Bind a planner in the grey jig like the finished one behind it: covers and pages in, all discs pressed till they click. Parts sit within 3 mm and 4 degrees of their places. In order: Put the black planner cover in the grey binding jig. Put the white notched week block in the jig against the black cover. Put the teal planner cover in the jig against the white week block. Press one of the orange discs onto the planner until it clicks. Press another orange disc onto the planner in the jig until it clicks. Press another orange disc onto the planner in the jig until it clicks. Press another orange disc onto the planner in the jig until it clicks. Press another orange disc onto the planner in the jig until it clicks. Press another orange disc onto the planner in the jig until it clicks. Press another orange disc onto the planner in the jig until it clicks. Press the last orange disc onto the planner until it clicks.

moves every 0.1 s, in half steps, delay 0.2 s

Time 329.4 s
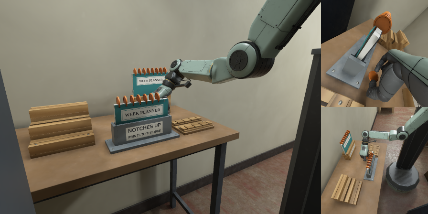C516 R496568440500600500408500460017t522531629i523580631m508554576r487552568e565501383

R523466502500520500500
R537476502500528500500
R546488502500534500500
R548496502500536500500
R548500502500536500500
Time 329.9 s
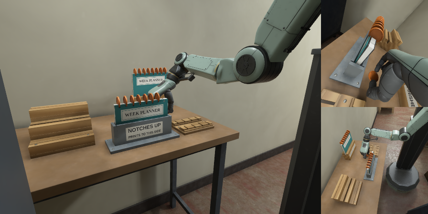C516 R501560440500600500404500472017t522531629i523580631m508554576r487552568e570504378

R548498502500536500500
R548498502500538500500
R548498502500538500500
R548498502499536498500
R548498502499536498500
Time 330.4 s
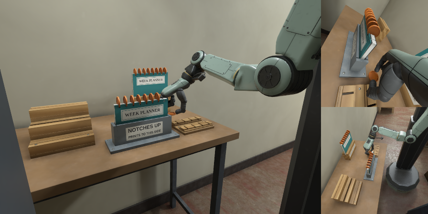C516 R514559441500600500400500508017t522531629i523580631m508554576r487552568e580511365

R546498502502536499500
R546498502502536499500
R548496502500536500500
R548496502500538500500
R548498502501538497500
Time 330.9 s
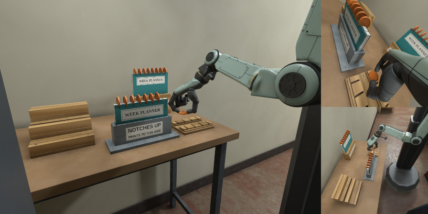C516 R528559441500600500409500542017t522531629i523580631m508554576r487552568e586514353

R548498502501536497500
R547498501500536500500
R547498503500536500500
R548498502500536500500
R541508502501532497500
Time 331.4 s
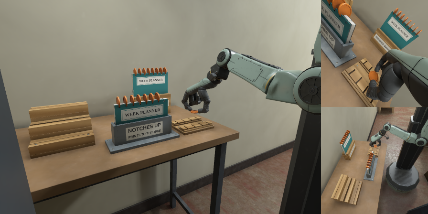C516 R541558442499600500430500572017t522531629i523580631m508554576r487552568e590515342

R532528502501526497500
R521540501500516500500
R509538500500508500500
R503524501
R500512500
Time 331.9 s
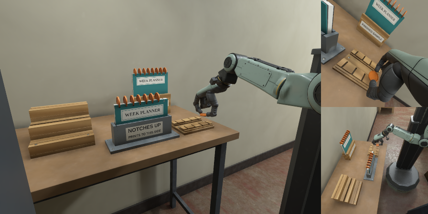C516 R551563442499600500452500588017t522531629i523580631m508554576r487552568e592515336

Ri501494497
R499500498
hold
hold
R501512502
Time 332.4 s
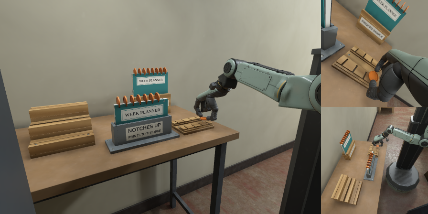C516 R552566443500600500453500588017t522530629i523580631m508554576r487552568e592515335

R501524502
R501524502
R500518500
R500510500
hold
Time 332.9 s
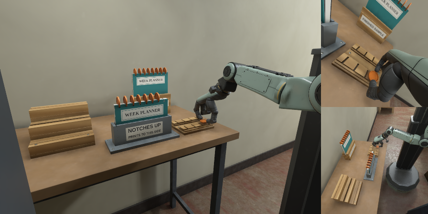C516 R552570443500600500453500588017t522530629i523580631m508554576r487552568e592515335

hold
Rt500503499i500495498
Rt500501500i500498500
Rt500499500i500501500
hold
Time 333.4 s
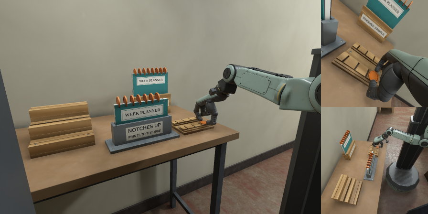C516 R552571443500600500453500588018t522530629i523580631m508554576r487552568e592515335

Rt500499500i500502500
Rt500498500i500502500m500500501r500500501
Rt500495500i499505500m500499504r500498503
Rt499493501i499508500m500499508r500497507
Rt497491507i498510506m500498509r500497508
Rt497494505m500500507r500499507
Rm500500505r500499505
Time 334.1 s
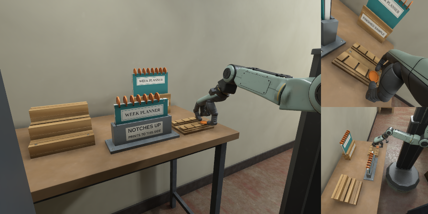C516 R552571443500600500453500588026t522525629i522586631m508553580r487550571e592515335

Rt499499501m500501503
Rt500500501m500500502
Rt501500501
Rt501500500m500500501
hold
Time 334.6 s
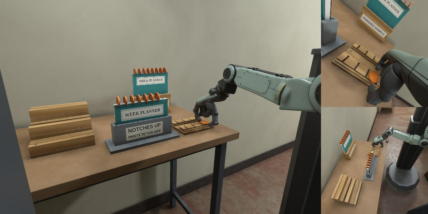C516 R552571443500600500453500588035t519519635i521594637m508552589r487548579e592515335

hold
R502484499
R502466499501500497500
R499454498504500494500
R495452498507500487500
R491470496512498478500
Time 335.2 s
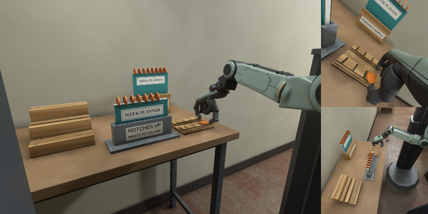C516 R552566443501600501453500588035t520519635i521594637m508552590r487548579e592515335

R490490494515500472500
R490500494516500470500
R490498494516500470500
R490498494516500470500
R490500494516500470500
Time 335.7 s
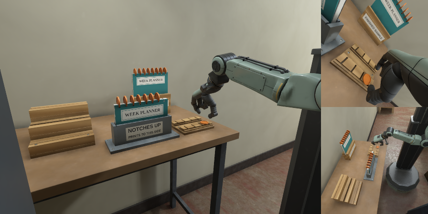C516 R551561442524596513452500588035t520519635i521594637m508552590r487548579e594515334

R489502496518500469500
R489502496518500469500
R491502496516498470500
R491500496516498470500
R493500495515500472500
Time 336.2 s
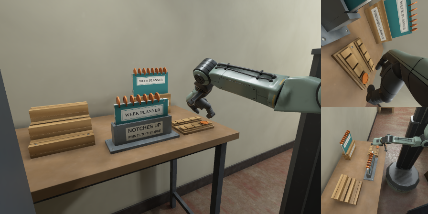C516 R549560441551581528453500588035t520519635i521594637m508552590r487548579e594515335

R494500496512500478500
R495500498508500485500
R497502499506500490500
R499502498502500495500
hold
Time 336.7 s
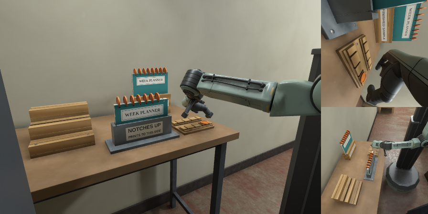C516 R548559441566565537452499588035t520519635i521594637m508552590r487548579e592515338

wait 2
Rt500499501i499502502
Rt501494507i498508508
Rt501483512i498519512
Rt496475511i500525509
Rt499478505i501520503
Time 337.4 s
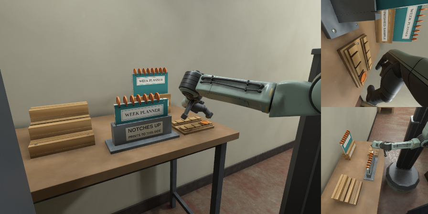C516 R548559441567564537452500588039t520517638i520597640m508552590r487548579e591515338

Rt501487500i501510499
Rt501494498
Rt500497499
hold
hold
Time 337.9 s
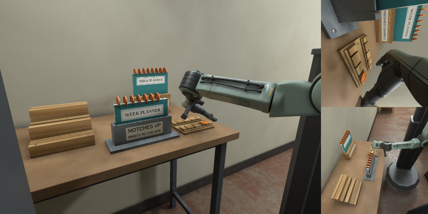C516 R548559441567564537452500588080t520489648i519622649m508552590r487548579e591515338

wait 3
R500502500t500507501i500498500
R503506501t500511501i500494500
R503506501t500513501i500492500
R502506499503500501500t500511500i500492499
R500506500t500511500i500492499
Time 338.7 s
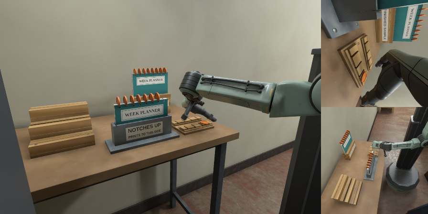C516 R548560441567564537452500588069t520496648i519615651m508552590r487548579e591515338

R500506500t500511500i500491500
R501506502500498500500t500511500i500490500
R503506501t500511500i500490500
R503506501501500502500t500510500i500490500
R502504499t500499500i500499500
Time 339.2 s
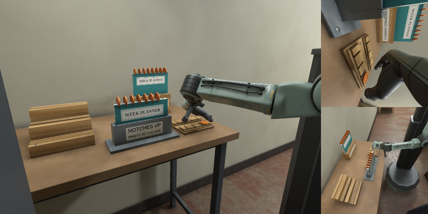C516 R548562441567564538451499587044t520513649i520600650m508552590r487548579e592515338

R500504500t500503500i500495500m500500498r500501499
R500504500500498500500t500499500i500499500m499500500r500500501
R501504502t500504500i500495500m500500501r500500501
R502504499t499500500i500499500m500500501
R500504500503500501500t500504500i500495500m500500499r500500499
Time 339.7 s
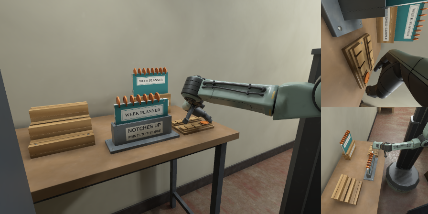C516 R549563441566564538451498587035t520519649i520593650m507552589r487548579e592515337

R500506500t500501500i500499500m500501500r500501500
Rm500500501r500500501
R501504502t500504500i500496500m500500499r500500499
R501504502500498500500t500501500i500499500m500500501r500499500
R500504500t500502500i500498500m501500500
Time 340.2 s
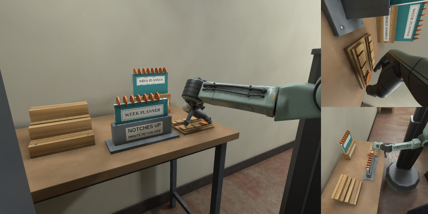C516 R549564441566564539451497587031t520521649i520591650m508552590r487549580e593515337

R502510499t500499500i500501500m500500501r500500501
R500516500
R500516500
R500514500
R500508500
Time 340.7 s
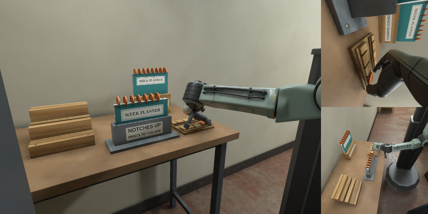C516 R549567441566564540450497587029t520522649i520589650m508552590r487548580e593515337

hold
hold
Rt500504500i500497500
Rt500507500i500493500
Rt500510500i500490500
Rt500504500i500495500
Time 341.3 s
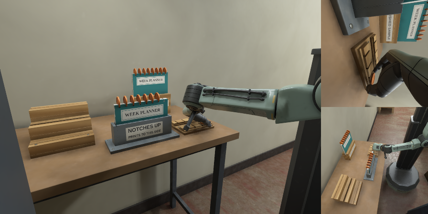C516 R549569441566564540450497587027t520524649i520588650m508552590r487548580e592515337

Rt500499500i500499500
Rt500503499i500496499m500500499r500500499
Rt501508498i501492498m500500496r500500497
Rt501510498i501490498r500500496
Rm500500496r500500496
Rt500510498i501490498m500500496r500500496
